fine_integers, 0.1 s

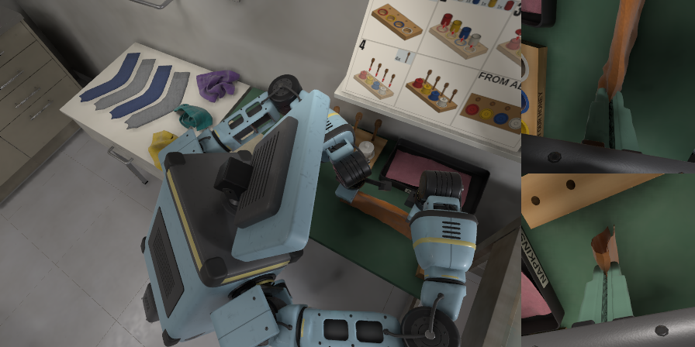R 568 -184 935, 4 1 -100, -86 -50 -4, 2. L 470 -25 932, 23 14 -96, -84 -48 -27, 2. Base. Camera 148 -361 1813, 9 51 -85, 90 -41 -15
56784,-18408,93450,-26974,15513,-371,186,47031,-2517,93247,-25118,14510,-1919,183,0,0,0

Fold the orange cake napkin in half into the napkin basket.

56950,-18271,94650,-26925,15495,-470,0,47162,-2402,94532,-24780,14310,-2229,0,-20,10,3
